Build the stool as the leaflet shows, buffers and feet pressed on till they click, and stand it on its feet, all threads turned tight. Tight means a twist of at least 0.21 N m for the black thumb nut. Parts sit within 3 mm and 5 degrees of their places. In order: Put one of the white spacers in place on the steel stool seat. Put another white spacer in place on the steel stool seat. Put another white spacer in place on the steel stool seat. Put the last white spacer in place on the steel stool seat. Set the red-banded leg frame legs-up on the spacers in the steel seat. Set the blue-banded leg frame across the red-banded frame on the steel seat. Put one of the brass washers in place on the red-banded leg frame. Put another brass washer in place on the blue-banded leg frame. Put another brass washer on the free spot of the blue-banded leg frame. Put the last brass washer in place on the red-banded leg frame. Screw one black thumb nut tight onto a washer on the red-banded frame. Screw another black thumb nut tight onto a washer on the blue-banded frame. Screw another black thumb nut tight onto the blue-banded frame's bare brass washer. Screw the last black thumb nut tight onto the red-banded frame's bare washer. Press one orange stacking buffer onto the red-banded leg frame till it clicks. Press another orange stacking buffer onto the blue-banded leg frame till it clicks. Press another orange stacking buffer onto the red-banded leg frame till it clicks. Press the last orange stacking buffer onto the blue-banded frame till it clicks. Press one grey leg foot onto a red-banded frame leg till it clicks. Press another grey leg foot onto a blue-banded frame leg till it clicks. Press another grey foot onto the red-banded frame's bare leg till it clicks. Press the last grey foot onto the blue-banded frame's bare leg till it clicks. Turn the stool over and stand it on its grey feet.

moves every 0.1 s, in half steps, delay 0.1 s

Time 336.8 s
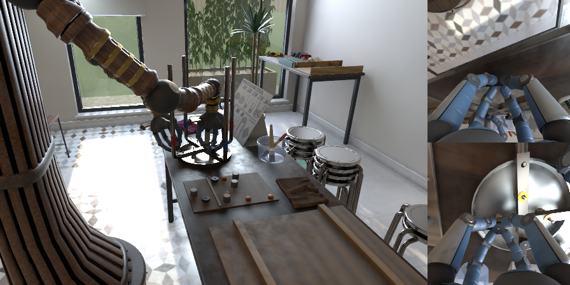C524 R502658590499600500548500588023t500478677i521499676m501521677r478501676e462573494 L456666608538592494446527580015t500518679i518500679m500482679r482500679e352566670

R499496498499602498500 Lr499500501
R498496497500602497500
R499496498500602497500
R499496498500602500500e481510514 Lm500499501
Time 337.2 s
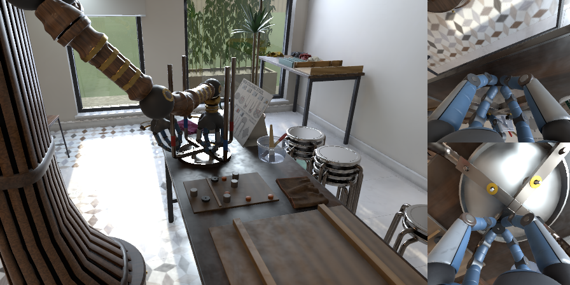C524 R502658590500600500596500527023t500479677i521499676m501521677r478501676e456578496 L457666608538592494446527580015t500518679i518500679m500483679r482500679e352566671

R498496497500602500500
R497496500500602500500m498475485r524498485
R499496498499602498500e481508514
R496496498499600498500
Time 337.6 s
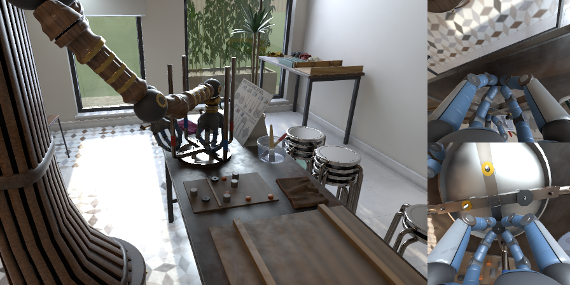C524 R502658590499600500591501459023t500479677i521499676m501521677r478500676e452580498 L456666608538592494446527580015t500518679i518500679m500483679r482500679e352566671

R497496500500600497500 Lm501499500
R499496498502598499500 Lr499500501
R498496497500596500500e488502514 Lm501498501
R497496500500598500500
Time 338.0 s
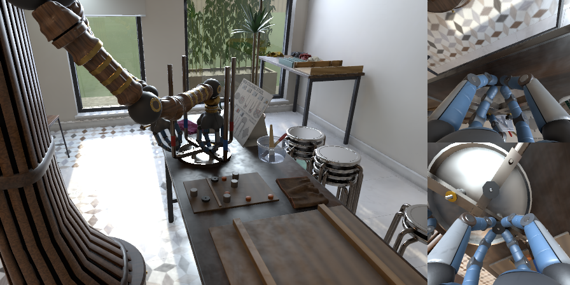C524 R502658590500600500528500404023t500478677i521500676m501521677r478500676e446583501 L456666608538592494446527580015t500518679i518500679m500483679r482500679e352566670

R497496500499576498500
R496496498500534500500
hold
hold
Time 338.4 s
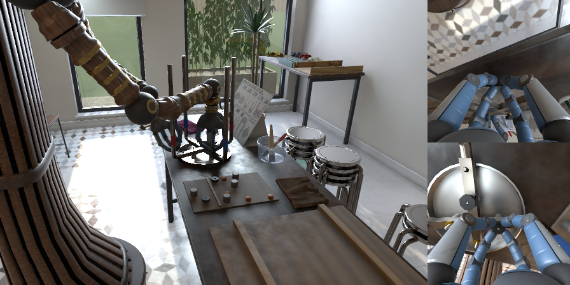C524 R502658590500600500484500401023t500478677i521500676m501521677r478500676e444584503 L456666608538592494446527580015t500518679i518500679m500483679r482500679e352566670

R497496500500494500500t500513492i482500489m498481489r518498489
R497496500500490500500t500505498i493500497m499493497r506499497
R497496500500480500500t500499500i501500500m500501500r499500500
R497496500500466500500t500499500 Lm500498501
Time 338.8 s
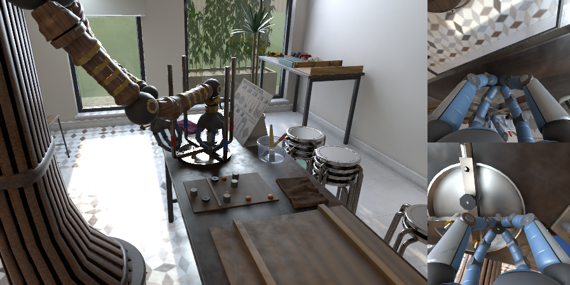C524 R502658590500600500489500401025t500478677i522500676m500522677r477500677e445583503 L456666608538592494446527580015t500518679i518500679m500483679r482500679e352566670

R499496498500438500500t500498500i501499500m500501500r499500500e520492493
R499498498500414500500t500498499i501499499m500501499r498500499
R498498497500404500500t500494500i506499500m501506500r494500500
R498498497501402502500t500493501i509499501m501509500r490501501
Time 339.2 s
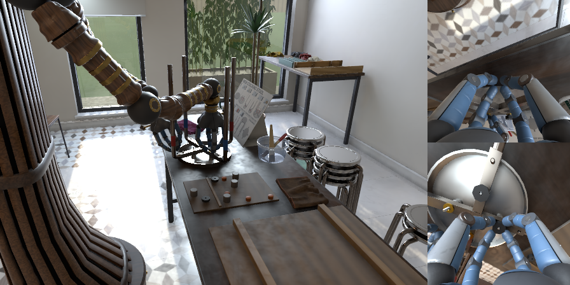C524 R502658590500600499531499405030t500475677i524500677m500525678r476500677e447583501 L456666608538592494446527580015t500518679i518500679m500482679r482500679e352566671

R500498497501402502500t500493502i509500502m501509501r493500502e527482490 Lr498501501
R499498498500400500500i505500502m500505501r496500502
R500498497500398500500
R500498497501398502500t500499500e529482492
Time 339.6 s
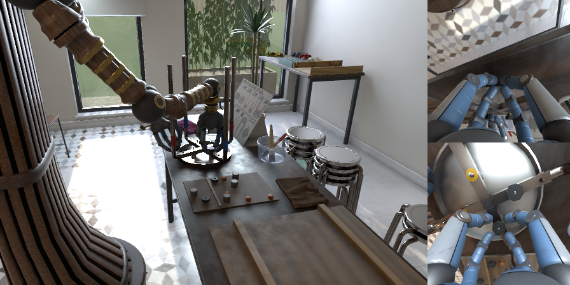C524 R502658590501600500589499454047t500467679i534500678m501534678r467500678e452580498 L456666608538592494446527580015t500518679i518500679m500482679r482500679e352566670

R499498498501398502500 Lm501497501
R500498497500398500500
R498498497500398500500e528478495
R499498498500400500500
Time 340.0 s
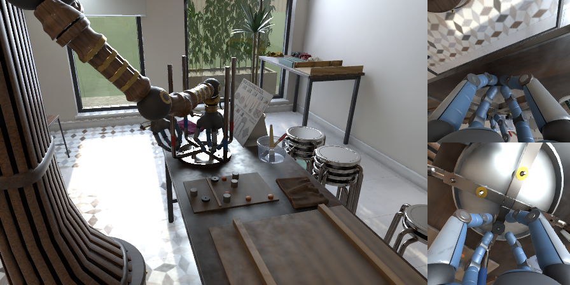C524 R502658590501600500591499541048t500467679i534500679m500534678r467500679e459576495 L456666608538592494446527580016t500518679i518500679m500482679r482500679e352566671

R499498498500400503500 Lm500498501
R498498497500398503500
R499498498500398500500e529474496
R499498498500400500500
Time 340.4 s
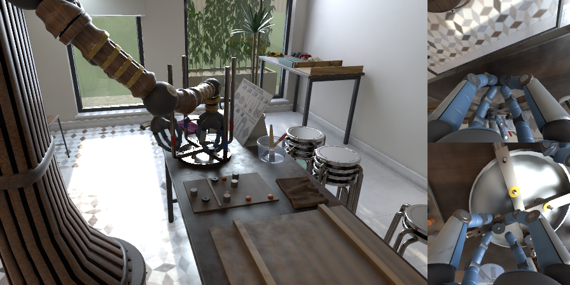C524 R502658590500600500544500590048t500467679i534500679m500534678r467500679e463573494 L456666608538592494446527580016t500518679i518500679m500482679r482500679e352566670

R500498497500402500500
R499498498501404502500 Lm500499501
R499496498501404502500e524470502
R498498497500402500500
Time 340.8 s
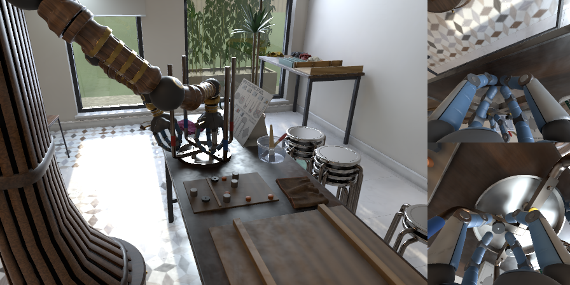C524 R502658590500600500461500592048t500467679i534500679m500534678r467500679e470566493 L456666608538592494446527580016t500518679i518500679m500482679r482500679e352566670

R499498496500402500500 Lr498502501
R499498498500426500500
R500498497500468500500
hold
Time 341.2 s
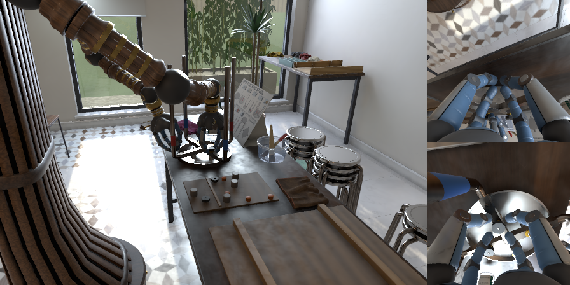C524 R502658590500600500416500554048t500467679i534500679m500534678r467500679e472562493 L456666608538592494446527580015t500518679i518500679m500482679r482500679e352566670

R499498498500500500500 Lr499501502
hold
hold
Lm500499501r498501501
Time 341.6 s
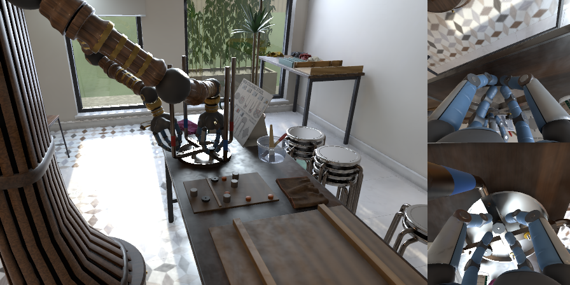C524 R502658590500600500414500551048t500467679i534500679m500534678r467500679e472562493 L456666608538592494446527580016t500518679i518500679m500482679r483500679e352566670

Rt500502500i497500500m500498500r502500500
R498498497500504500500t500508500i491500500m500493500r508500500
R498498497500510500500t500512500i488500500m500489500r512500500
R499498498500518500500t500511500i489500500m500489500r511500500
R499498498500532500500t500505500i494500500m500495500r506500500e498502504
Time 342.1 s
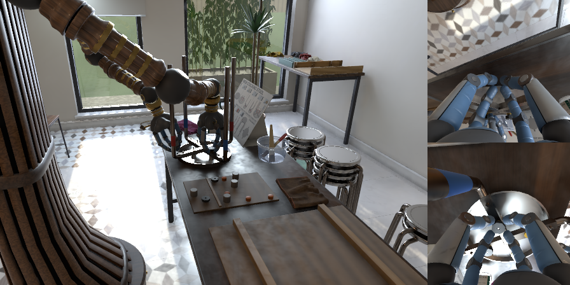C524 R502658590500600500417500556031t500476679i525500679m500527679r475500679e472563493 L456666608538592494446527580016t500518679i518500679m500482679r482500679e352566670

R499500498500562500500t500499499i499500499m500495500r501500499
R499500498500588500500t500509495i487501493m499490494r512499493 Lm500499500r498501500
R496500498502598499500t500517491i476501486m499479488r523499487
R498498497502600499500t500523487i468501480m499471481r532499480e481520504
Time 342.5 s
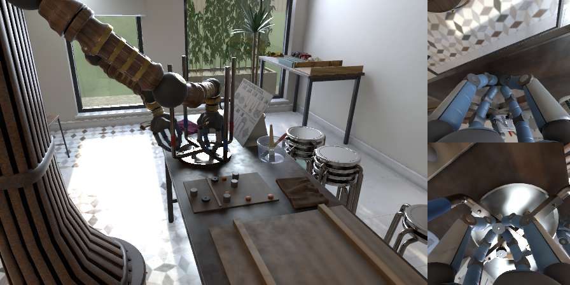C524 R502658590500600500457500590025t500478678i522499679m501522678r478500678e470566493 L456666607538592494446527580016t500518679i518500679m500482679r482500679e352566671

R499496498500600500500
R497496500500600500500 Lr498500501
R497496500500602500500
R499496498502602499500e480518510
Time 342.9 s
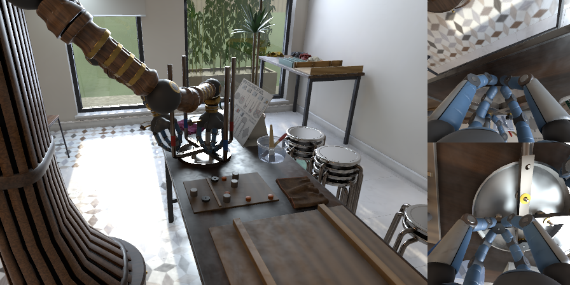C524 R502658590499600500543500590023t500479678i521500678m500522678r479501678e463572494 L457666607538592494446527580016t500518679i518500679m500482679r482500679e352566671

R499496498500600497500
R499496498500600500500
R499496498500596500500
R499496498500586500500 Lr499500501
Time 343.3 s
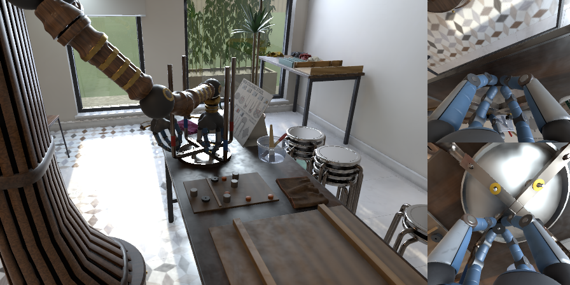C524 R502658590499600500590501544023t500479678i521499678m501522678r479501678e459576495 L456666607538592494446527580016t500518679i518500679m500482679r482500679e352566671

R499496498500580497500r530497481e487508509 Lm501500501
R499496498500578497500
R499496498500576500500
R499496498500576500500
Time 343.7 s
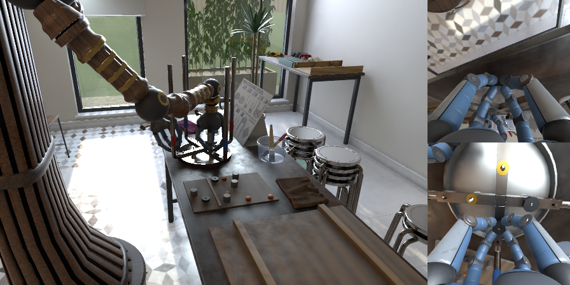C524 R502658590500600500598500483023t500479678i521499678m501522678r479501678e454579497 L456666607538592494446527580015t500518679i518500679m500482679r482500679e352566670

R499496498500578500500
R499496498500578500500e490506510
R499496498499578498500i469502480m497471481r530495481
R499496498499578498500
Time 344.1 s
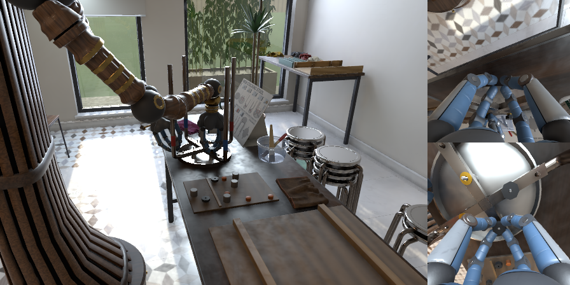C524 R502658590499600500572500430023t500479678i521498678m502522678r479502678e451581499 L456666607538592494446527580015t500518679i518500679m500482679r482500679e352566671

R499496498502578499500 Lm502499500
R499496498502578499500 Lr500499501
R499496498499566498500i469505480m495471481r530493481e495498511
R499496498499546498500
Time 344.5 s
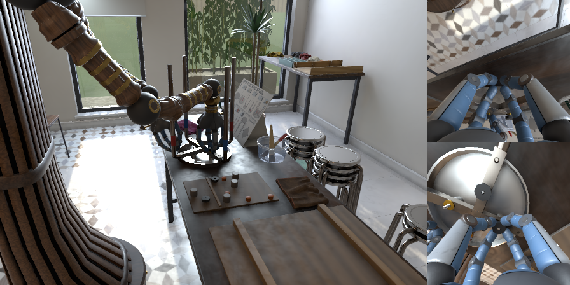C524 R502658590500600500521500402023t500479678i522497678m504522678r480503678e446583501 L456666608538592494446527580015t500518679i518500679m501482679r482500679e352566671

R500496497500532500500m493471481r529491481
R499498498500492500500 L499498498500500500500
Ri469507480m492471481r529490481 Lm499500500
Lr499500500
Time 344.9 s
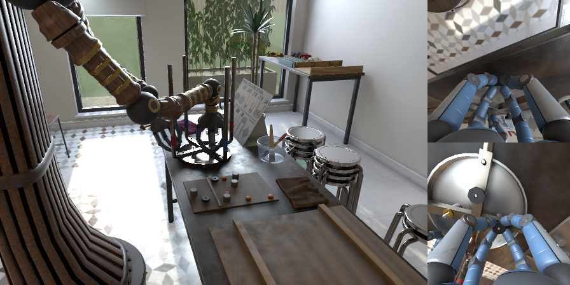C524 R502658590500600500513500401023t500479678i522499678m502522678r479502678e446583501 L456666608538592494446527579016t500518679i518500679m501482679r482499680e351566671

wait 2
Rt500515492i477504487m496479488r522496488 Lr499500500
R498496497t500504498i493501497m499493497r507498497
Rt500499500i501500500m500501500r499500500
R498500497t500499500 Lr500501500
Rt500499499i501501499m499501499r499499499
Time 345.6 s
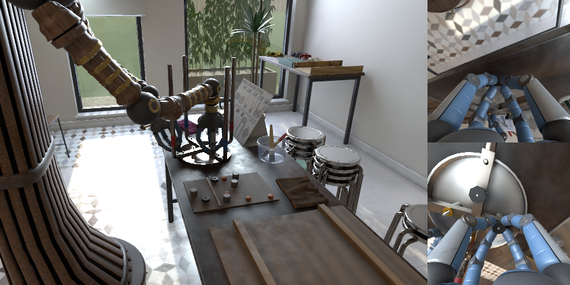C524 R502658590500600500513500401027t500477679i523498679m502524679r477502679e446583501 L457666608538592494446527579016t500518679i518500679m500482679r482500679e352566671

Rt500498499i502501499m499502499r498499499
Rt500494500i506501500m499506500r493499500
R499498498t500492500i509501500m499509500r492499500
Rt500494501i506501501m499506501r494499501 Lr500499500
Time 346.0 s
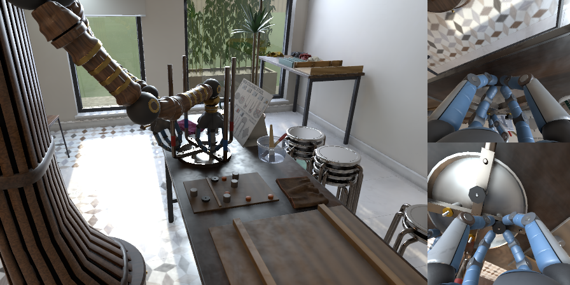C524 R502658590500600500513500401038t500471678i529499679m501529678r472501678e446583501 L457666608538592494446527579016t500518679i518500679m500482679r482501679e352566671

hold
hold
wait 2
R496474498 L499474498t500506500i506500500m500495500r495500500
R497448500500498500500 L494450499501500502500t500511500i511500500m500489500r489500500
